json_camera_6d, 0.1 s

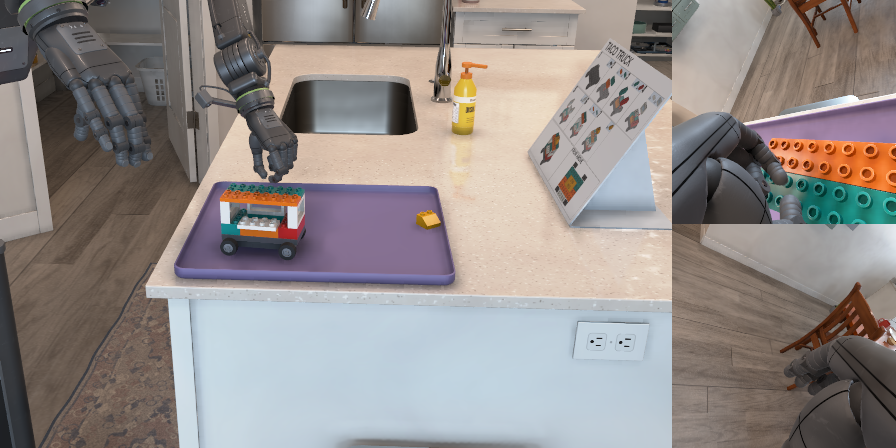R -224 -82 813, -1 92 40, 76 26 -59, 81, tips 13 -10 103, 18 89 104, 3 90 105, -11 90 102, -24 88 86. L -111 -71 1356, -2 92 40, -63 -32 71, 3, tips 15 -28 91, 15 -51 92, 5 -36 63, -8 -34 56, -18 -33 50. Base. Camera 588, 1 -92 -40
{"right": {"position": [-0.224, -0.082, 0.813], "rotation": [0.645, -0.295, 0.705, 0.764, 0.265, -0.588], "gripper": 0.081, "thumb": [0.013, -0.010, 0.103], "index": [0.018, 0.089, 0.104], "middle": [0.003, 0.090, 0.105], "ring": [-0.011, 0.090, 0.102], "little": [-0.024, 0.088, 0.086]}, "left": {"position": [-0.111, -0.071, 1.356], "rotation": [-0.779, 0.238, -0.579, -0.626, -0.319, 0.711], "gripper": 0.003, "thumb": [0.015, -0.028, 0.091], "index": [0.015, -0.051, 0.092], "middle": [0.005, -0.036, 0.063], "ring": [-0.008, -0.034, 0.056], "little": [-0.018, -0.033, 0.050]}, "base": [0.000, 0.000, 0.000]}

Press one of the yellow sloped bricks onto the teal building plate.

{"right": {"position": [-0.224, -0.082, 0.813], "rotation": [0.645, -0.295, 0.705, 0.764, 0.265, -0.588], "gripper": 0.081, "thumb": [0.013, -0.010, 0.103], "index": [0.018, 0.089, 0.104], "middle": [0.003, 0.090, 0.105], "ring": [-0.011, 0.090, 0.102], "little": [-0.024, 0.088, 0.086]}, "left": {"position": [-0.079, -0.070, 1.368], "rotation": [-0.619, 0.307, -0.723, -0.786, -0.251, 0.565], "gripper": 0.020, "thumb": [0.013, -0.014, 0.091], "index": [0.013, -0.064, 0.092], "middle": [0.005, -0.036, 0.063], "ring": [-0.009, -0.034, 0.055], "little": [-0.017, -0.033, 0.050]}, "base": [0.000, 0.000, 0.000]}
